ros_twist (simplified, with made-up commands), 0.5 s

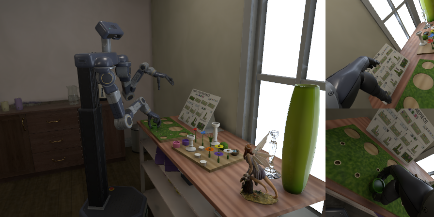R 315 168 39, 0 0 -100, 90 44 0, 41, tips 15 18 124, 24 75 125, 6 74 125, -10 43 56, -22 41 51. L 401 301 333, 34 -4 -94, -93 11 -34, 96, tips 15 12 123, 21 -106 124, 4 -106 125, -13 -107 122, -28 -104 102. Base. Camera 543 -1574 638, -9 96 -25, 100 9 -2

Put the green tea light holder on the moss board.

right_twist: {linear: {x: 0.000, y: 0.000, z: 0.000}, angular: {x: 0.00, y: 0.00, z: 0.00}}
right_gripper: {position: 0.050}
right_thumb: {thumb_x: -0.003, thumb_y: -0.036, thumb_z: 0.005}
right_index: {index_x: 0.003, index_y: 0.025, index_z: 0.002}
right_middle: {middle_x: 0.000, middle_y: 0.023, middle_z: 0.003}
right_ring: {ring_x: 0.000, ring_y: 0.000, ring_z: 0.000}
right_little: {little_x: 0.000, little_y: 0.000, little_z: 0.000}
left_twist: {linear: {x: 0.000, y: 0.000, z: 0.000}, angular: {x: 0.00, y: 0.00, z: 0.00}}
left_gripper: {position: 0.096}
left_thumb: {thumb_x: 0.000, thumb_y: 0.000, thumb_z: 0.000}
left_index: {index_x: 0.000, index_y: 0.000, index_z: 0.000}
left_middle: {middle_x: 0.000, middle_y: 0.000, middle_z: 0.000}
left_ring: {ring_x: 0.000, ring_y: 0.000, ring_z: 0.000}
left_little: {little_x: 0.000, little_y: 0.000, little_z: 0.000}
cmd_vel: {linear: {x: 0.000, y: 0.000}, angular: {z: 0.000}}
